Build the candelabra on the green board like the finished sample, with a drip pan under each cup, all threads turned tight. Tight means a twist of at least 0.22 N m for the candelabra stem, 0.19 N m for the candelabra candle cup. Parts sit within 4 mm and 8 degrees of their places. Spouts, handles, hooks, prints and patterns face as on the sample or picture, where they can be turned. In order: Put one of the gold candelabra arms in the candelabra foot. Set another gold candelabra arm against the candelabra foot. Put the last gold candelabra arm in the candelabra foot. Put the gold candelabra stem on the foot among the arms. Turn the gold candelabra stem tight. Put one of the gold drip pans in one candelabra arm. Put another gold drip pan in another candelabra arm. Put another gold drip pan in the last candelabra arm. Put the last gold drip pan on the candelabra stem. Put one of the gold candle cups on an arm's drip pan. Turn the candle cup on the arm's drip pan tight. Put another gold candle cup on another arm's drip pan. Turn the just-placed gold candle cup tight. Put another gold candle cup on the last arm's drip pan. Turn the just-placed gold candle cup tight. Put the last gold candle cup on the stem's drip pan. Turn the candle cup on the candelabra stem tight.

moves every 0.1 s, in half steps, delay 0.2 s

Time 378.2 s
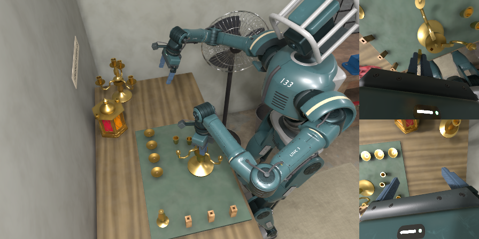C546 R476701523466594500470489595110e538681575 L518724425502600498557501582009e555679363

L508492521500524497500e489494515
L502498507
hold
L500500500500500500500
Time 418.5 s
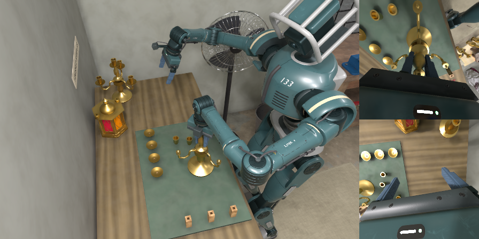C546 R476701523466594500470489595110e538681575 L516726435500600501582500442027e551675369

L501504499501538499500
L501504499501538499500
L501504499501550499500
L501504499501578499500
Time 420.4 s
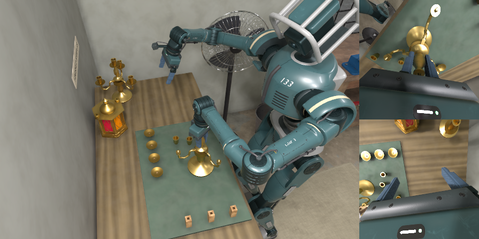C546 R476701523466594500470489595110e538681575 L516726435500600501435501424027e551673369

hold
hold
L500500500500472500500
L500502500500428500500
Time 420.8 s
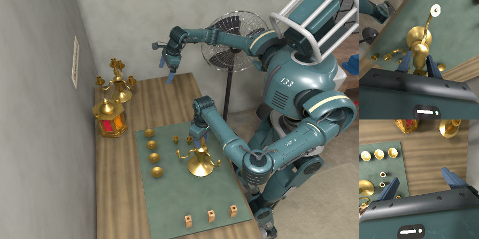C546 R476701523466594500470489595110e538681575 L516726435500600501435501424039e551673369

L500502500500398500500
L500502500501390499500
L500500500501390499500
L500500500500390500500
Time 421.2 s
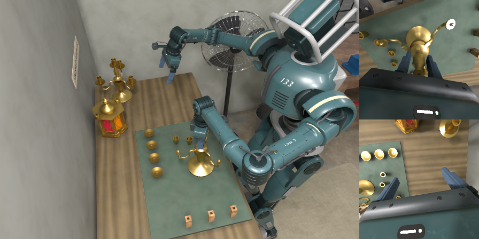C546 R476701523466594500470489595110e538681575 L516727435500600501495501400039e551674369

L500500500500390500500
L500500500500390500500
L500500500500390500500
L500500500500390500500
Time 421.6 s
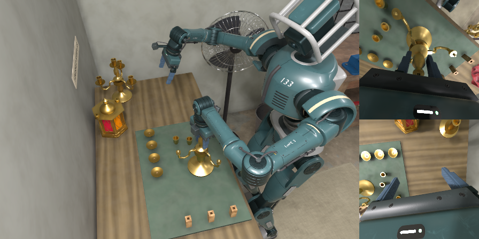C546 R476701523466594500470489595110e538681575 L516727435500600501570501428039e551676369

L500500500501390499500
L500500500501390499500
L500500500500390500500
L500500500500390500500e500500500
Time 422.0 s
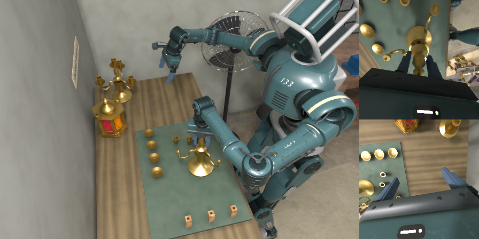C546 R476701523466594500470489595110e538681575 L516727435500600502600500491039e551677369

L500500500500390500500
L500500500500390500500
L500500500500390500500
L500500500501390499500
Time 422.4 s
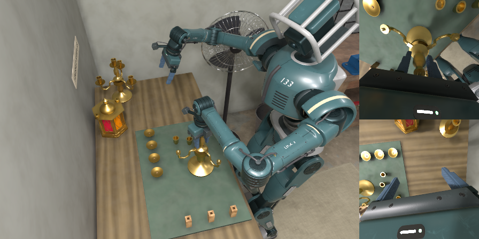C546 R476701523466594500470489595110e538681575 L516727435500600501567499574039e552678369

L500500500500390497500
L500500500499390499500
L500500500500390500500
L500500500500390500500
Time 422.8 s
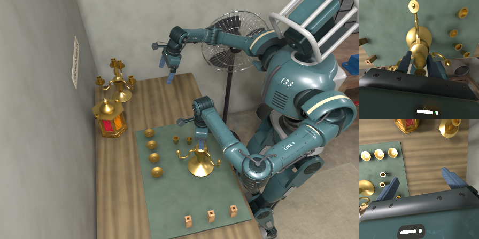C546 R476701523466594500470489595110e538681575 L516727435500600501492499600039e552680369

L500500500500390500500
L501500501500390500500e500500500
L501500501500390500500
L500500500500390497500
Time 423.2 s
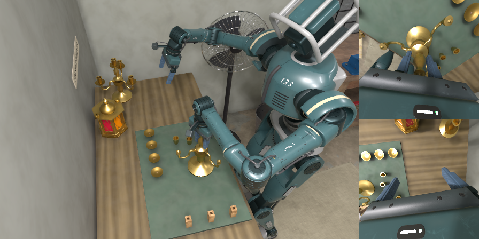C546 R476701523466594500470489595110e538681575 L516727435500600501421499562039e552681369

L500500500501418499500
L500500500500462500500
hold
L500500500500500500477
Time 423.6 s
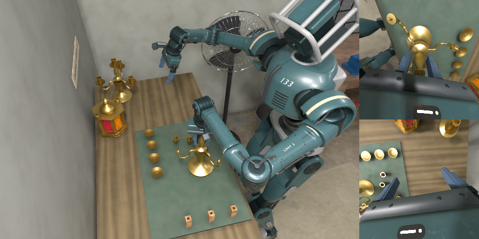C546 R476701523466594500470489595110e538681575 L516727435500600502400500509039e552682369

hold
hold
hold
hold
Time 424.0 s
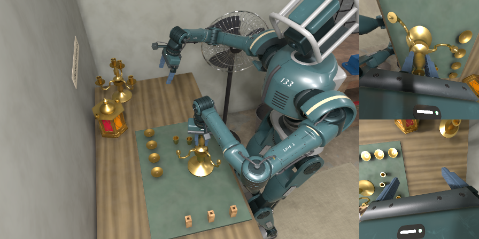C546 R476701523466594500470489595110e538681575 L516727435500600502400500509028e552682370

L501500499500528500500
L501502499500574500500
L501502499500602500500
L501504499500610500500
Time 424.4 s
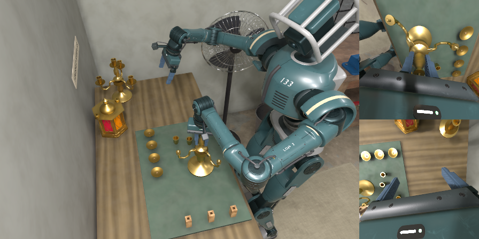C546 R476701523466594500470489595110e538681575 L516727435500600502406500533027e552681369

L501504499499612501500
L501506499499614501500
L501506499500614500500
L501506499501612501500
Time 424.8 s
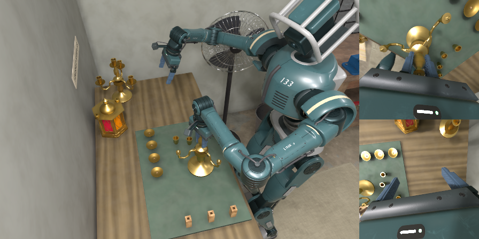C546 R476701523466594500470489595110e538681575 L516727435500600501450499587027e552680369

L501508499501612501500
L501508499501614501500
L501510499501614501500
L501510499501612501500
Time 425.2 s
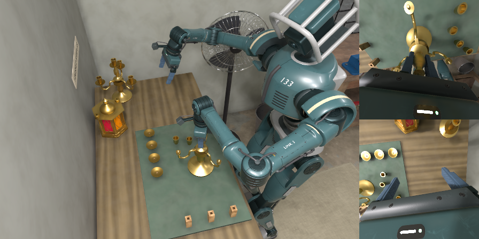C546 R476701523466594500470489595110e538681575 L516727435501600501540499592027e551678369

L501510499501612501500
L501510499501614501500
L501510499501614501500
L501512499501612501500
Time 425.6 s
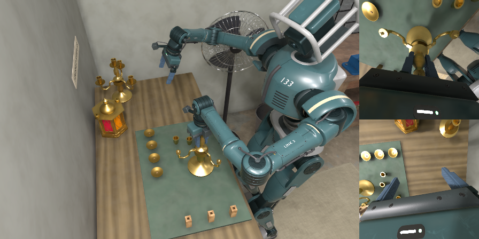C546 R476701523466594500470489595110e538681575 L516727435500600500594499533027e551676369

L501512499503594500500
L501510499503566500500
L501510499503546500500
L501510499503538500500
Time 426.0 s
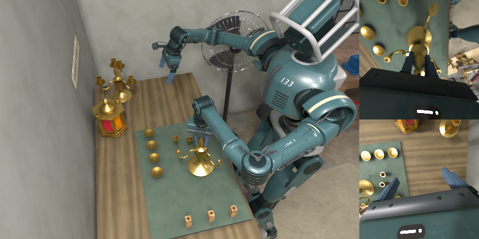C546 R476701523466594500470489595110e538681575 L516727435500600500595500469027e551675369

L501510499503532500500
L501510499503526500500
L501510499501522499500
L501510499500514500500
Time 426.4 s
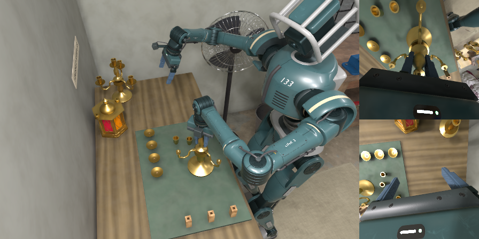C546 R476701523466594500470489595110e538681575 L516727435500600502587501451028e551675369

L500500500500496500500
hold
hold
hold
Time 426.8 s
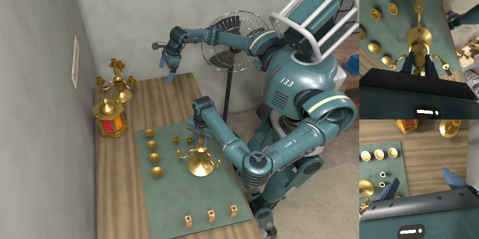C546 R476701523466594500470489595110e538681575 L516727435500600502587501450027e551675369

hold
L500502500500514500500
L500506500500530500500
L500508500500536500500
L500510500499534501500
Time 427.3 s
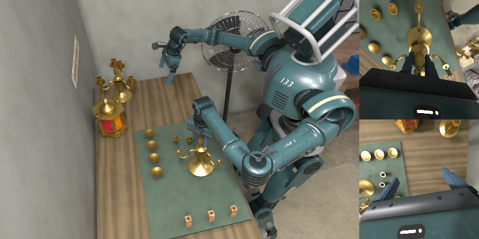C546 R476701523466594500470489595110e538681575 L516727435500600502584501446028e551675369

L500510500499524501500
hold
hold
L500506500500504500513
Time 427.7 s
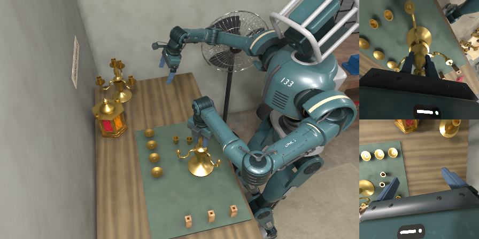C546 R476701523466594500470489595110e538681575 L516727435501600501575501434028e551675369

L500502500500498500500
hold
L500496500
hold
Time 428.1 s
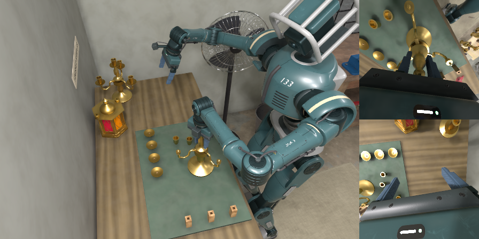C546 R476701523466594500470489595110e538681575 L516727435501600501576500435041e551675369

hold
hold
L500478500
L500452500
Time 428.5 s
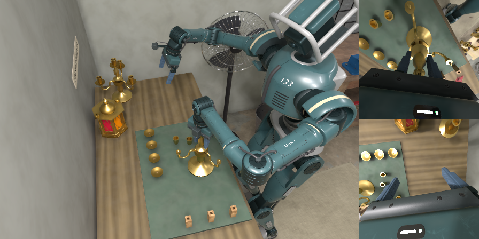C546 R476701523466594500470489595110e538681575 L516727435501600501576501435041e551675369

L500428500
L499420499500498500500
L490436493501492501500
L476464488503484503528
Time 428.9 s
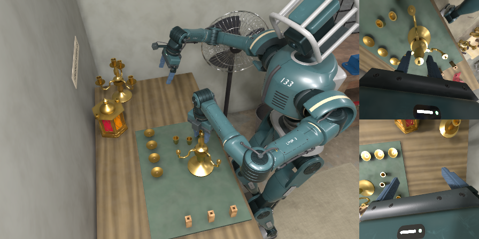C546 R476701523466594500470489595110e538681575 L516713435500600502576501435041e551668369

L450494475506468503500
L427516464510454504500
L412532456513446507500
L408538455516442507500
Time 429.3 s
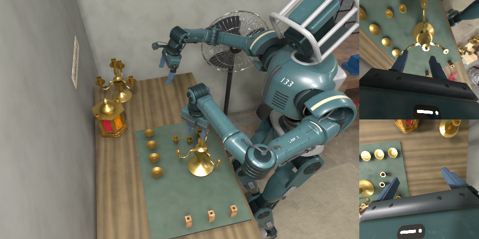C546 R476701523466594500470489595110e538681575 L506710430497600506588505454065e551667368

L408544458516440504500
L410552465516442504500
L417564477516444504500
L426576488519444504500
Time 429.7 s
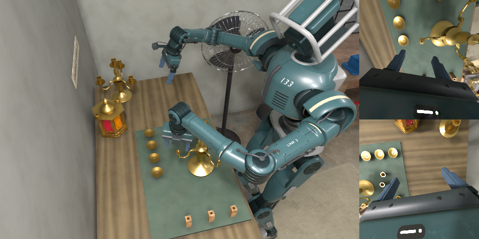C546 R476701523466594500470489595110e538681575 L486719421490598514599511496069e551673369

L438586502520444502500
L448594515520444499500
L460598525521444498500
L470594532521446498500
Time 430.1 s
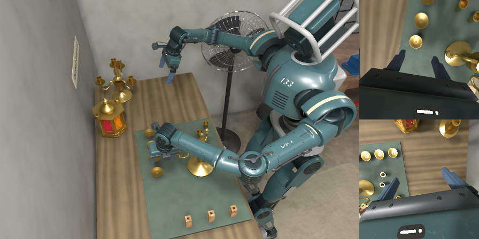C546 R476701523466594500470489595110e538681575 L473734419483596521594510533069e550680373

L480574528518458498500
L487550520513472498500
L493526510506486500500
hold
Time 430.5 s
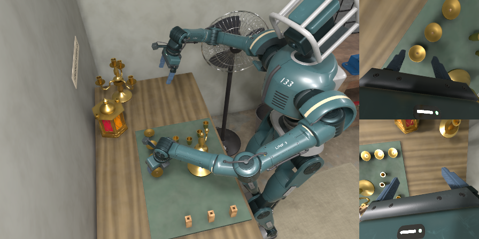C546 R476701523466594500470489595110e538681575 L467752424476593528577500564069e549691381

hold
hold
L497510497
L494522495501500501500
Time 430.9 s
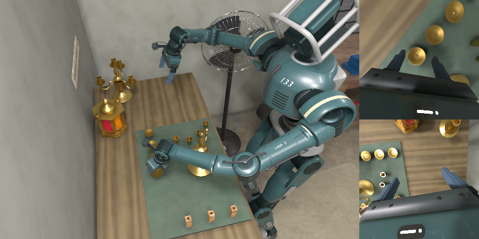C546 R476701523466594500470489595110e538681575 L466754425475593528574500567069e549693382

L497532497
L500536500
L499530501
L500522500
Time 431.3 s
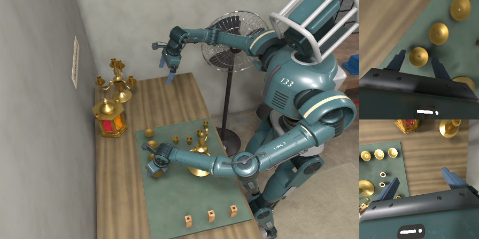C546 R476701523466594500470489595110e538681575 L465760424474592529574500567069e549695384

L500510500
hold
L500500500
L500500500499502501480
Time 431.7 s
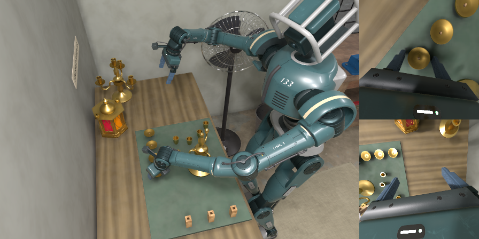C546 R476701523466594500470489595110e538681575 L465763424474592529574500567069e549696386

hold
L500500500500500500500
hold
hold
hold
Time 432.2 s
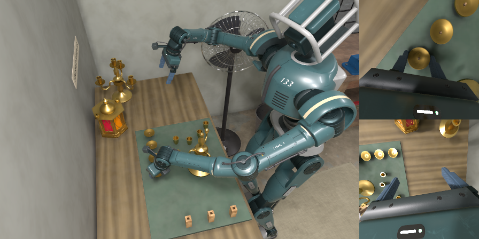C546 R476701523466594500470489595110e538681575 L465763424474592528574500567052e549696385

L500500500500500500496
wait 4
L500484500
L503466497500498500500
L515454484500488500500
L531452469499480499500
